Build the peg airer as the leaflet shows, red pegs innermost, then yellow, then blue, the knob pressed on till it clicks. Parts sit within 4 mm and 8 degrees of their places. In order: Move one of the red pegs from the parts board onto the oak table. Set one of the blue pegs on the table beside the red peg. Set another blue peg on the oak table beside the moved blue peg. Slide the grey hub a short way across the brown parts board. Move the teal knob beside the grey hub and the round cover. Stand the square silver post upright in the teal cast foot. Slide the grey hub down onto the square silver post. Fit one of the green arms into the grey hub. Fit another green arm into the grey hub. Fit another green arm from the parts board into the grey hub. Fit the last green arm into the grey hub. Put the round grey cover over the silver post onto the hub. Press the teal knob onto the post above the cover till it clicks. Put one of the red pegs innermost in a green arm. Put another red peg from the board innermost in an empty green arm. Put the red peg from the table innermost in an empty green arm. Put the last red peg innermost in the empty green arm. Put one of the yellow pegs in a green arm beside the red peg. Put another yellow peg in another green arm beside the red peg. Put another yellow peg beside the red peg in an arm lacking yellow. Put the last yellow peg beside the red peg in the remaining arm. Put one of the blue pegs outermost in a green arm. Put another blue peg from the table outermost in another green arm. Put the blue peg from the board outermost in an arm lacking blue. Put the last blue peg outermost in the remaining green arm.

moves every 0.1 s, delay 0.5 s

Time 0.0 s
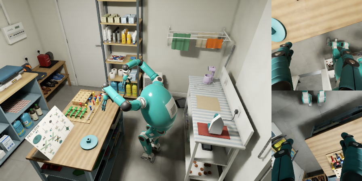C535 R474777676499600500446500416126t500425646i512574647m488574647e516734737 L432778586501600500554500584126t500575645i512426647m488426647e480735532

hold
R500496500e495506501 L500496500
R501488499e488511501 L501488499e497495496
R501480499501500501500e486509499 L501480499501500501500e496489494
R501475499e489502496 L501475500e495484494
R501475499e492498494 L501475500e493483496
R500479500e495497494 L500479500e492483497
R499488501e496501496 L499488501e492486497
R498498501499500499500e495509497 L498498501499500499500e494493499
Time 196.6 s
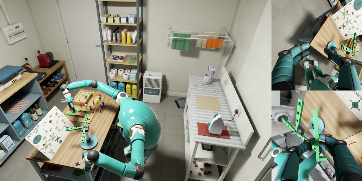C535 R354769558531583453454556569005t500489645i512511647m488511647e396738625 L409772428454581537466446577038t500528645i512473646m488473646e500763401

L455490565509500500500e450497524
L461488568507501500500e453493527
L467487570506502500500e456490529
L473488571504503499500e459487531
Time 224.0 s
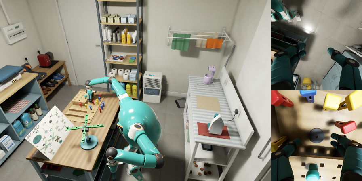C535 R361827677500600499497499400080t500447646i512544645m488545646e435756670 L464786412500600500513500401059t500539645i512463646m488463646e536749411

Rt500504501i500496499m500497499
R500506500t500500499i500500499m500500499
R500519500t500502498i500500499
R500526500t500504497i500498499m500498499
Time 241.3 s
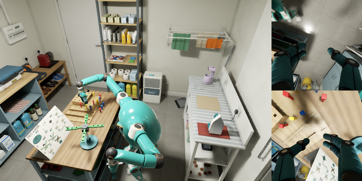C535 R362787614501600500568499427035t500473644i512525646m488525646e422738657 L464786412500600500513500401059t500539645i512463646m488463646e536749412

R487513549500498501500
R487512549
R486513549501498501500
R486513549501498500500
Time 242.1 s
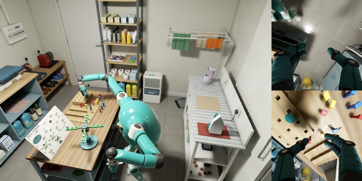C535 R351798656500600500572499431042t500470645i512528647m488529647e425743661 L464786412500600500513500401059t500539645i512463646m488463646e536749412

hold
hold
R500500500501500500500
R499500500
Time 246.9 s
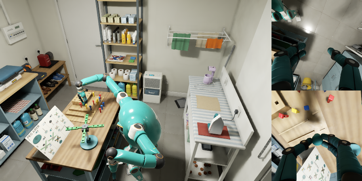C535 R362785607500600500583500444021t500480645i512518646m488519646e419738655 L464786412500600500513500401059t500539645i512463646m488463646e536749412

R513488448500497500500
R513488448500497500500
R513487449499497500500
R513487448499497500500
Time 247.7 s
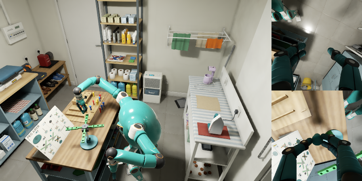C535 R373774562500600500588500452021t500480645i512518646m488519646e402730629 L464786412500600500513500401059t500539645i512463646m488463646e536749412

R512493453500498500500
R510503461500498500500
R507510473
R503507488
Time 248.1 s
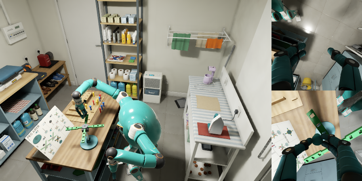C535 R379768540500600500590500456021t500480645i512518646m488519646e397725610 L464786412500600500513500401059t500539645i512463646m488463646e536749412

R501502497
R500500500499500500500
hold
hold
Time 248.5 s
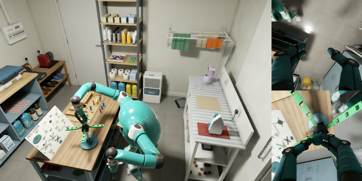C535 R384766519501600501591500459021t500480645i512518646m488519646e397723591 L464786412500600500513500401059t500539645i512463646m488463646e536749412

hold
hold
R502501505501500500500
R503503509
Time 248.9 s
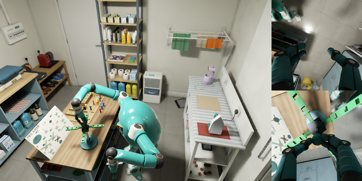C535 R384768516501600500591499459021t500480645i512518646m488519646e396723588 L464786413500600500513500401059t500539645i512463646m488463646e536749412

R503503509501500499500
R502502507501500499500
R502501505501500499500
R502501504501500499500
R501503502
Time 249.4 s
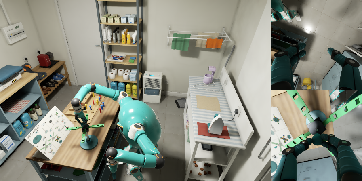C535 R385768517501600500591500459021t500480645i512518646m488519646e396723589 L464786412500600500513500401059t500539645i512463646m488463646e536749412

R500505501
R500506500
R500506500
R500506500
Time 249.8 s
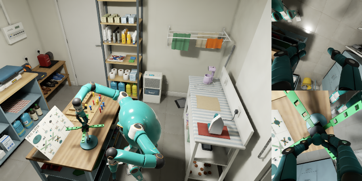C535 R386769520502600501591499459021t500480645i512518646m488519646e396723592 L464786412500600500513500401059t500539645i512463646m488463646e536749412

R500507500t500510497i500492498m500493498
Rt500511497m500492498
R499506501i500492498
hold
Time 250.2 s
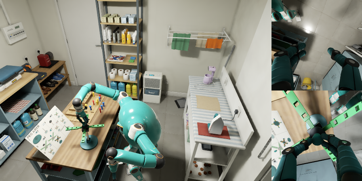C535 R386770520502600502591499459021t500480645i512518646m488519646e396724592 L464786412500600500513500401059t500539645i512463646m488463646e536749412

hold
hold
R500503500m500493498
R500500500
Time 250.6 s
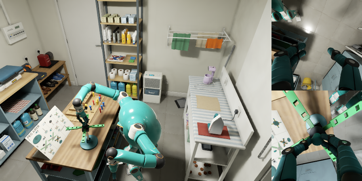C535 R386770520502600502591499459021t500480645i512518646m488519646e396724592 L464786412500600500513500401059t500539645i512463646m488463646e536749412

R500497500
R500495500t500510497i500493498
R500495500t500509497m500493498
Rm500494498
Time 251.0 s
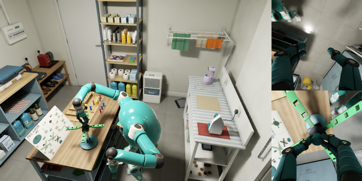C535 R386770520502600502591499459021t500480645i512518646m488519646e396724592 L464786412500600500513500401059t500539645i512463646m488463646e536749412

Rt500508497i500493498
Ri500494498
R499500498
R496502489501500501500t500507497m500495498
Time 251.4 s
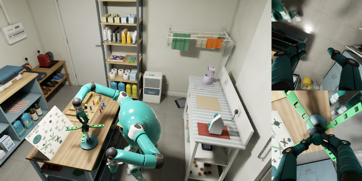C535 R386769521502600502591499459021t500480645i512518646m488519646e396724592 L464786412500600500513500401059t500539645i512463646m488463646e536749412

R493503481501500502500
R495502485
R498501494500500501500t500509497i500493498m500493498
Rt500510497i500492498m500492498
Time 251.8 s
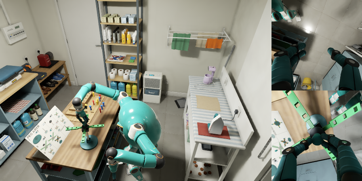C535 R386769521502600502591499459021t500480645i512518646m488519646e396723592 L464786412500600500513500401059t500539645i512463646m488463646e536749412

Rt500511497
Ri500491497
Rt500510497
Rt500509497i500492497m500493498
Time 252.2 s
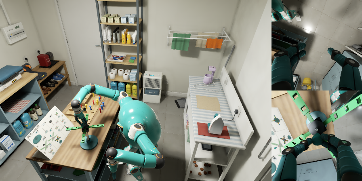C535 R384769515501600503591501459022t500480645i512518646m488519646e396724586 L464786412500600500513500401059t500539645i512463646m488463646e536749412

Rt500508497i500493498
Rt500507498i500494498m500494498
hold
R500500501t500506498m500495498
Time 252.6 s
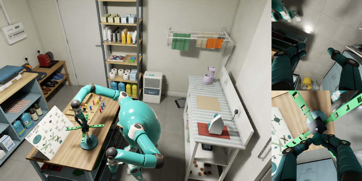C535 R384769515500600503591501459021t500481645i512518647m488519646e396724586 L464786413500600500513500401059t500539645i512463646m488463646e536749412

R502499506499500500500i500495498m500495499
R504499511
R504499511499500500500
R503500509499500500500
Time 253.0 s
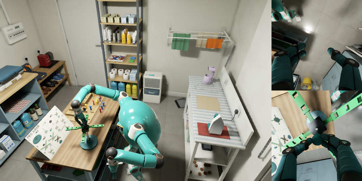C535 R384769515500600503591501459022t500480645i512518647m488519646e396724586 L464786412500600500513500401059t500539645i512463646m488463646e536749412

R502500506499500500500
R502500505499500500500
R501502503
R500504501
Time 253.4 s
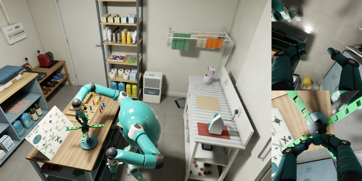C535 R385769518500600502591501459022t500480645i512518646m488519646e396724589 L464786412500600500513500401059t500539645i512463646m488463646e536749412

R500506500
R500506500
R500504500
R500502500
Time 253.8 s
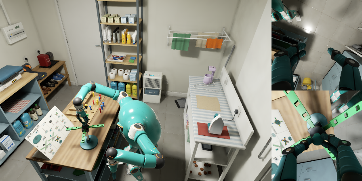C535 R386769521500600500591500459022t500480645i512518646m488519646e396723593 L464786412500600500513500401059t500539645i512463646m488463646e536749412

hold
hold
hold
hold
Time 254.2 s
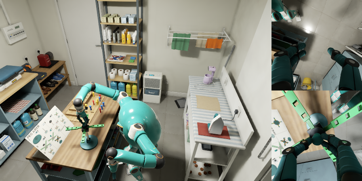C535 R386771521500600500591500459022t500480645i512518646m488519646e396724593 L464786412500600500513500401059t500539645i512463646m488463646e536749412

hold
R500504500499500501500
R500507500
R500508500
R500508500
R500510500
R499510501t500509497i500494498m500494498
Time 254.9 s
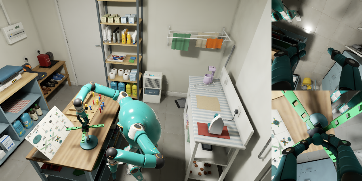C535 R386772521500600500591500459022t500480645i512518646m488519647e395725594 L464786412500600500513500401059t500539645i512463646m488463646e536749412

R499510501t500510497i500493499m500493498
R499509500t500511497i500492499m500492498
R499505500t500512496i500491498m500491498
R499501500t500513496
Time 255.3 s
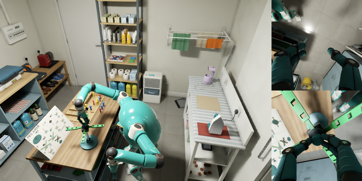C535 R386774520499600499591501460022t500480645i512518646m488519646e395725594 L464786413500600500513500401059t500539645i512463646m488463646e536749412

R499497500t500512496
R499494500
R500494500
Rt500510497i500492498m500492498
Rt500509497m500493498
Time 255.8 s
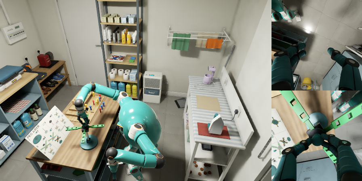C535 R386774520499600499591501459021t500480645i512518646m488519646e395725594 L464786413500600500513500401059t500539645i512463646m488463646e536749412

Ri500493498
R500499500t500508497m500494498
Rt500507498i500494498
Rm500495498
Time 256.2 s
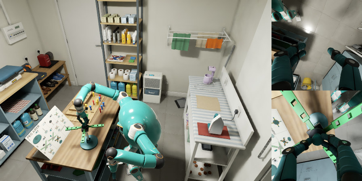C535 R386772520499600500591501459021t500480645i512518646m488519646e395725594 L464786412500600500513500401059t500539645i512463646m488463646e536749411

Rt500506498i500495498
hold
Rm500496499
hold
R500501500
R500503500
R500505500
R500504500
hold
R500502501
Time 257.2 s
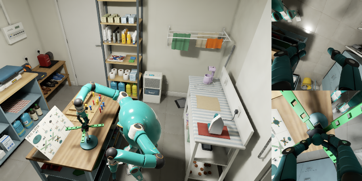C535 R386772521499600500591501459022t500480645i512518646m488520647e395725594 L464786412500600500513500401059t500539645i512463646m488463646e536749412

Rt500507498m500494498
hold
Rt500505498i500496499m500496499
Rt500502500i500499500m500499500
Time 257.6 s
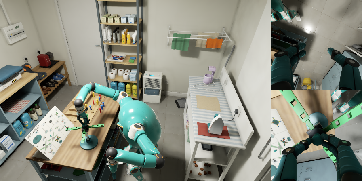C535 R386773520499600499591501460022t500480645i512519646m488520647e395725594 L464786412500600500513500401059t500539645i512463646m488463646e536749412

Rt500499500i500501500m500501500
Rt500498500i500502500m500503500
Rt500497500i500504500m500504500
Rt500496500i500505500m500505500
Rt500494500i500507500m500506500
Rm500504500
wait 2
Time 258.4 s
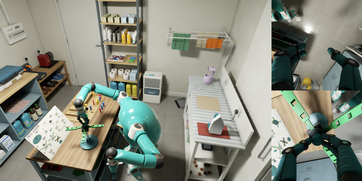C535 R386773521499600499591501459025t500478646i512520646m488521647e395725594 L464786412500600500513500401059t500539645i512463646m488463646e536749412

hold
hold
hold
hold
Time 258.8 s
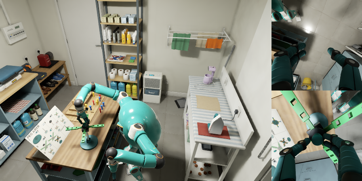C535 R386774521499600500591501459036t500473646i512526646m488527647e395725594 L464786412500600500513500401059t500539645i512463646m488463646e536749412

R500498500
R500488500
R500479499
R500483499
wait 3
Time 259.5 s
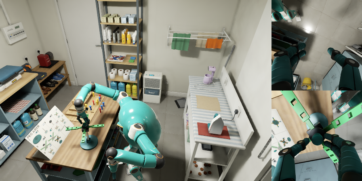C535 R386773521499600500591501459039t500472646i512527646m488527647e395725594 L464786412500600500513500401059t500539645i512463646m488463646e536749412

R500500500
R500497502t500502500i500498500m500498500e502496502
R500485509500499500500t500504499m500497499e505491508
R500476519500497500500t500502500m500498500
R499488534500495500500t500504499i500497499m500497499
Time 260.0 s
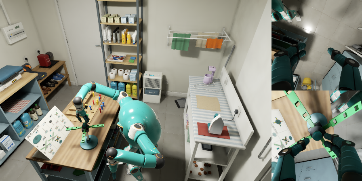C535 R386768521499600500591501459039t500472646i512527646m488527647e396723593 L464786412500600500513500401059t500539645i512463646m488463646e536749412

R499505546500493500500t500500501i500499500m500500501
R499515552500493500500t500499500
R499516553500493500500
R499516551500493499500t500499500
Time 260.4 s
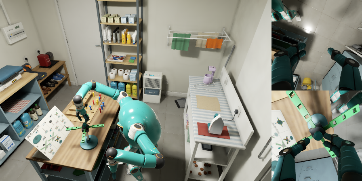C535 R386763523499600499592501461035t500474645i512526646m488525646e397721595 L464787412500600500513500401059t500539645i512463646m488463646e536749412

R499516551501492499500
R499515552501492499500
R500515552501493499500e522511546
R500516552500493500500e526510543
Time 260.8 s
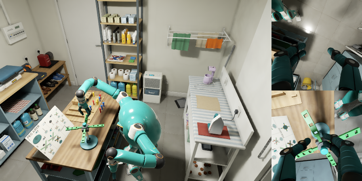C535 R386766543498600499595501470034t500474645i512525646m488525647e399723612 L464786413500600500513500401059t500539645i512463646m488463646e536749412

R499516552500493500500
R499516552501493499500
R499516552501493499500
R499515551500492500500
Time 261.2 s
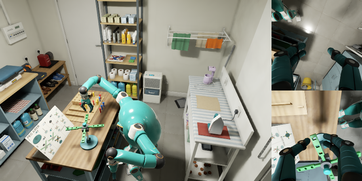C535 R386772565499600499598501481034t500474645i512525646m488525647e404729634 L464786412500600500513500401059t500539645i512463646m488463646e536749412

R500515551500492500500
R500515552501493500500
R499516553501493500500
R499516552500493500500
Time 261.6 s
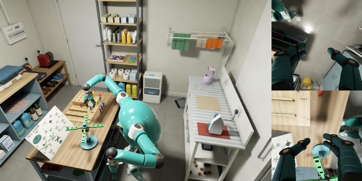C535 R386779588499600499600500491034t500474645i512525646m488525647e417735652 L464786412500600500513500401059t500539645i512463646m488463646e536749412

R499516552500492500500e534507514
R499516552501492500500
R499516552501493500500
R499515552500493500500
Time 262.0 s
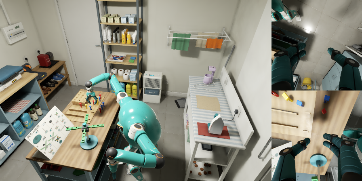C535 R386786610499600499600501502034t500474645i512525646m488525647e433739665 L464786412500600500513500401059t500539645i512463646m488463646e536749412

R500515551500492500500e521504505
R500515551501492500500e517504504
R499516552501493500500e514502503
R499516552500493500500e510501502
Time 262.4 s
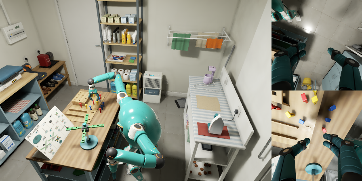C535 R386793633500600500599500514034t500474645i512525646m488525647e448741671 L464786412500600500513500401059t500539645i512463646m488463646e536749412

R499516552500493501500e506502501
R499516552501492500500e502502500
R499516552501492500500e498502500
R499514548501493501500
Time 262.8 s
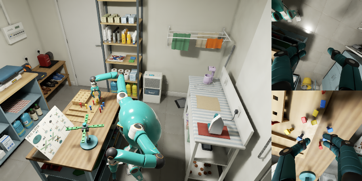C535 R386800655500600500597500524034t500474645i512525646m488525647e458743673 L464786412500600500513500401059t500539645i512463646m488463646e536749412

R499513543501494501500
R500508526501496500500
R500502509
hold
